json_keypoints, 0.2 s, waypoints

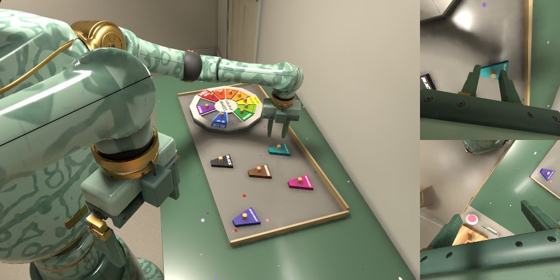R 411 -28 378, 0 0 -100, 0 100 0, 110. L 399 583 74, -1 1 -100, 93 37 -1, 34. Base. Camera 616 -193 749, -39 63 -67, 86 51 -1
{"right": {"points": [410.6, -27.6, 497.8, 411.2, -92.5, 377.8, 411.1, 37.5, 377.9]}, "left": {"points": [399.9, 582.6, 193.5, 424.0, 593.6, 73.4, 373.6, 573.3, 73.7]}, "base": [0.0, 0.0, 0.000]}

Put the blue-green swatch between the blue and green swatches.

{"right": {"points": [410.3, -28.0, 497.8, 411.0, -92.7, 377.7, 410.9, 37.3, 378.0]}, "left": {"points": [415.6, 569.8, 186.3, 440.2, 580.1, 66.2, 389.5, 560.7, 66.4]}, "base": [0.2, -0.1, 0.000]}
